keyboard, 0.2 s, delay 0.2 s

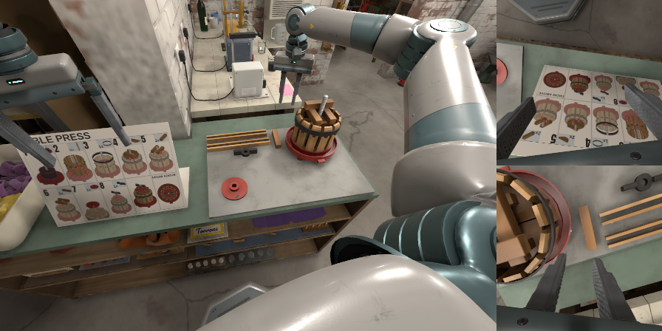R 156 402 682, 0 100 -1, -96 0 29, 38. L -333 274 277, 0 100 0, -90 0 -44, 128. Base. Camera 609, 0 76 64, 100 0 0

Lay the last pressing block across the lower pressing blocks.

R> a5 f42 w2 q4
